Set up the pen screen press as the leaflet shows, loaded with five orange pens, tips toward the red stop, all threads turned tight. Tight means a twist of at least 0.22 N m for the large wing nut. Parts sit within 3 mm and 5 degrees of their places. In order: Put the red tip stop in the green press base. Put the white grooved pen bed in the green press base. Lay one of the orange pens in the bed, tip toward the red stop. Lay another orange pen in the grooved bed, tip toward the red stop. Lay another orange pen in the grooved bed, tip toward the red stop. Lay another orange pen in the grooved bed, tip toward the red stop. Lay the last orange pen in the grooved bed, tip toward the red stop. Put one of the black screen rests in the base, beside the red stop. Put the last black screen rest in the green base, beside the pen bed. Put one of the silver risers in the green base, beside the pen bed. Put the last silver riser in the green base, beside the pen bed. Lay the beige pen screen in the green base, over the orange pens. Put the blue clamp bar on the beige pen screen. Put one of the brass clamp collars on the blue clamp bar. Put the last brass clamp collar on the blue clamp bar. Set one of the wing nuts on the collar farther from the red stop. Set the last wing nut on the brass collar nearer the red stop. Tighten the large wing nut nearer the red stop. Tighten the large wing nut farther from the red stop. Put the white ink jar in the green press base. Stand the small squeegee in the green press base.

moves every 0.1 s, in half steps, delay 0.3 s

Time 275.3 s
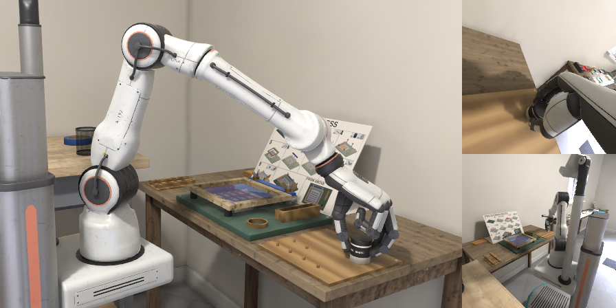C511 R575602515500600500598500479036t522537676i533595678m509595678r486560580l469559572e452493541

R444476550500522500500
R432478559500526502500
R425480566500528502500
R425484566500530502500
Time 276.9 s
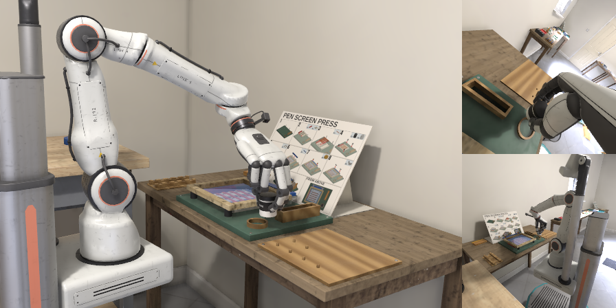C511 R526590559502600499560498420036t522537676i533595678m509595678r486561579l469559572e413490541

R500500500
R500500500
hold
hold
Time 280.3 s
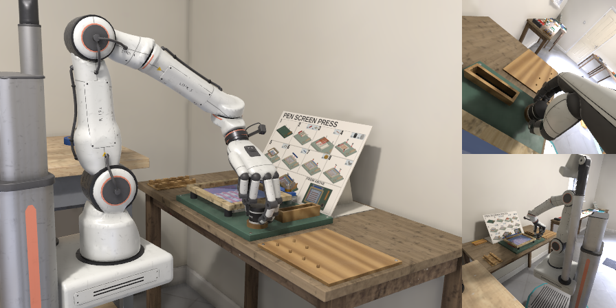C511 R520599564499600500554500416047t520532677i534600678m509600678r486561581l469559573e418490543

R498474498r500500503
R500452500r500500503
R500440500r500499502l500500501
R500446500r500499502
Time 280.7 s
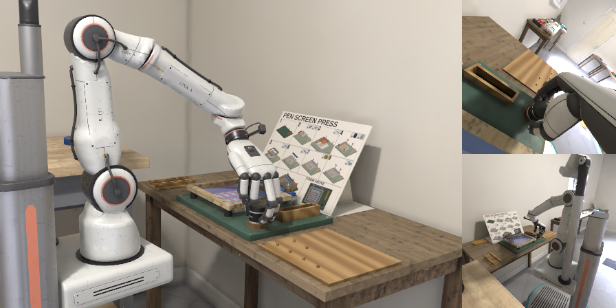C511 R519599564499600500554500416052t521530677i534603678m509603678r486558590l470556582e417490543

R500464500500500500500
R502484500
hold
R500500500
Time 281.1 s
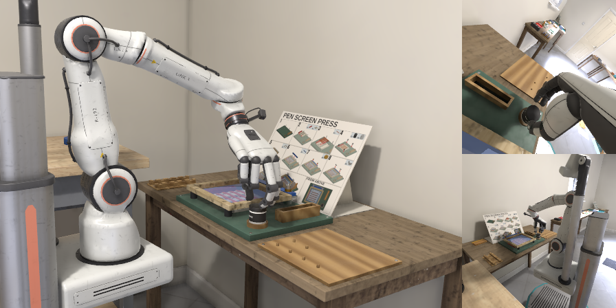C511 R519588564499600500554500416052t521530677i534603678m509603678r486558593l469556584e413491540

hold
Ri500501500
Rt500495501i499507502m499494497
Rt500482503i496520503m498476482
Rt500471502i492533501m499462456
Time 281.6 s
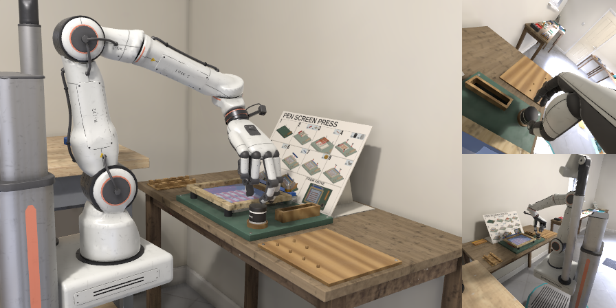C511 R519586564499600500554500416052t521530677i534603678m509603678r486557594l469556584e412491540

Rt500462498i492536497m501466443
Rt500472496i492525495m502483453
Ri495512496
Rm500499491
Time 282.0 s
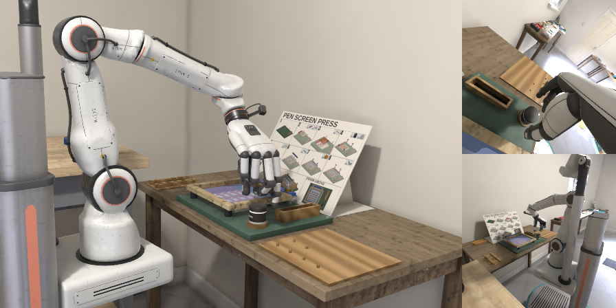C511 R519586564499600500554500416072t521507679i528630681m507570646r486557594l469556584e412491540

Rm500501494
R500498500t500501500i499502499
R498492502
R493484511
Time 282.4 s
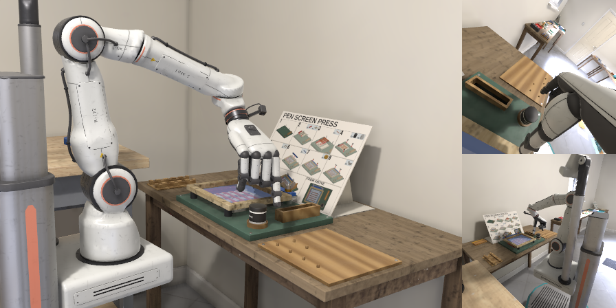C511 R519586564499600500554500416096t521485675i522644678m509560611r486557594l469556584e412491540

R475486536502500498500m500500499
R459492563
R446498582502500498500
R443500591504498498500
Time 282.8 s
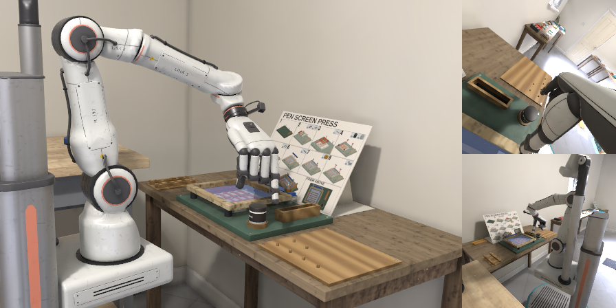C511 R518583566500600500554500416094t521486676i521642678m509562606r486557594l469556584e412491539

R443502593504498498500
R443502597504500498500
R443504599506498498500
R445504600506498500500
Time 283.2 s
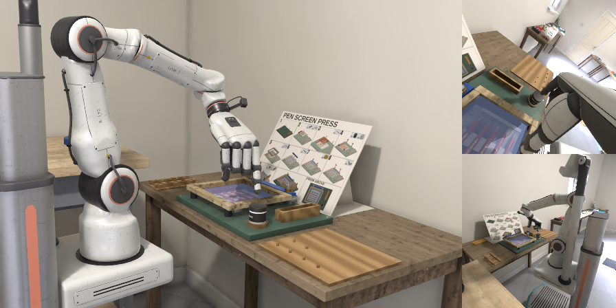C511 R507583584504600501555499416094t521486675i521642678m509562605r486557594l469556584e414491536

R447504598506498500500
R451506602506498498500
R455506600506498498500
R457506601506498498500
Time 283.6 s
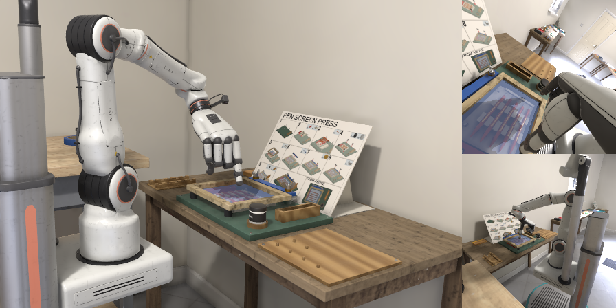C511 R495583605507600503555498416094t521486675i521642678m509562605r486557594l469556584e421490540

R460506605508498497500
R464508605508498497500
R470508607508498497500
R476508608506498496500
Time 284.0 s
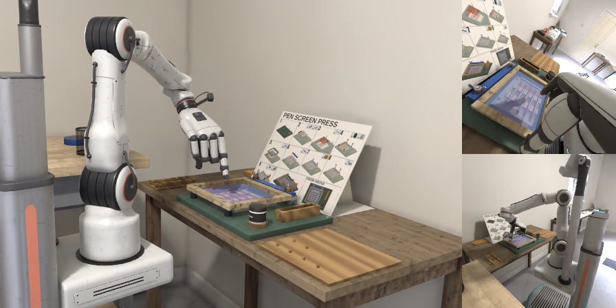C511 R486584627511599505555498417094t521486675i521642678m509562605r486557594l469556584e427489553

R484508609508498495500
R490510611508496495500
R502510606508496493500
R512512607508498493500
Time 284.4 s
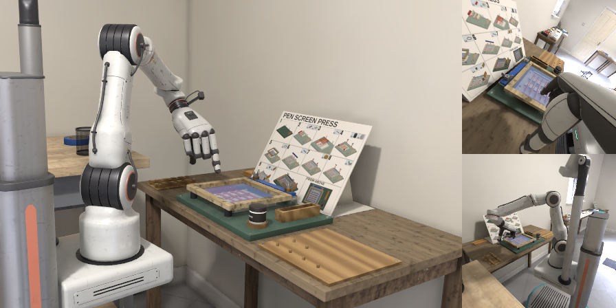C511 R480586651515599508556498417094t521486675i521642678m509562605r486557594l469556584e430493571

R524512605510498493500
R534514606509496491500
R547514599509496491500
R559514590509496491500
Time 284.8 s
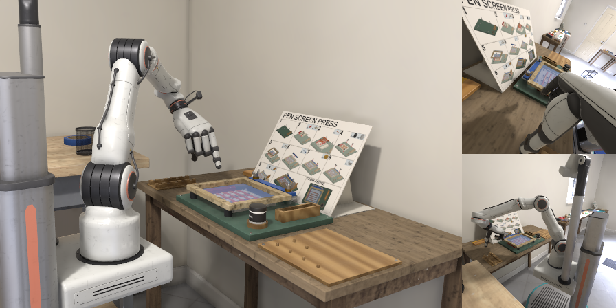C511 R481588675520597511557498418094t521486675i521642678m509562605r486557594l469556584e431501591

R570516583509498491500
R580516576509498491500
R589518564508496493500
R596516555508496493500
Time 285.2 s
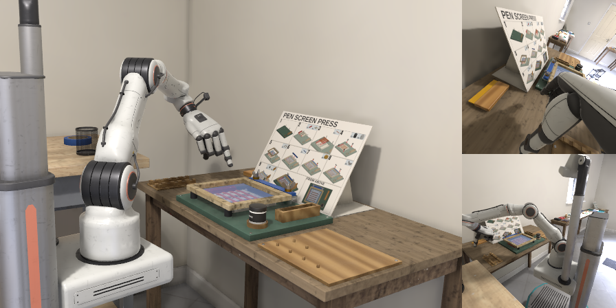C511 R492591696525595516558498419094t521486675i521642678m509562605r486557594l469556584e435513608

R601520539507498491500
R600520521507498491500
R574518498
R547510486
